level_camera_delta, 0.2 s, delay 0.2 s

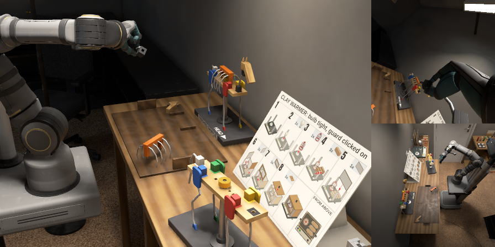R -130 322 1100, 27 80 53, 30 -59 75, 5, tips 13 27 104, 13 51 105, 5 37 54. Base. Camera 761, 0 44 90, 100 0 0

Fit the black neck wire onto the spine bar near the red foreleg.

R500500499500500500495t503525489i505476488m500500500 B470392499
